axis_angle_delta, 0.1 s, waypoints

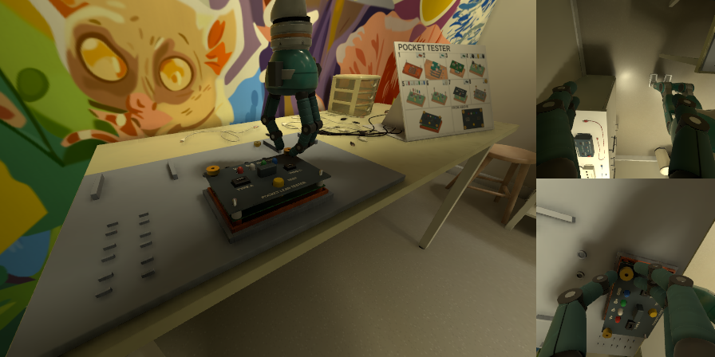R 444 -254 78, -3 -2 -100, -95 -32 4, 22, tips 0 -20 145, 12 19 147, -12 19 146. L 338 506 386, 0 0 -100, 0 -100 0, 126, tips 0 75 145, 12 -74 147, -12 -74 147. Base. Head -31 31. Camera 175 -47 206, 73 -44 -51, -52 -86 0

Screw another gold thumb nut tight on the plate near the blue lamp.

right position: 0.0 0.1 0.0; rotation: 0.00 0.00 1.00 29.5; gripper: 2.2; thumb: 0.0 0.1 0.0; index: 0.0 0.0 0.0; middle: 0.0 -0.1 0.0
left position: 0.0 0.0 0.0; rotation: -0.06 -0.97 -0.22 0.1
base: 0.0 0.0 0.0
head: 0.1 0.0
